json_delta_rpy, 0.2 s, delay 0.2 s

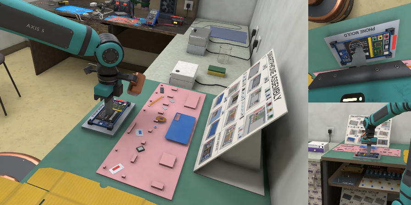R 432 284 32, 0 0 -100, -2 100 0, 0. Camera 749 -311 523, -21 81 -55, 95 31 9

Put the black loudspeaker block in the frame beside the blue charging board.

{"arm": {"position": {"x": 0.3, "y": -0.9, "z": 5.4}}}
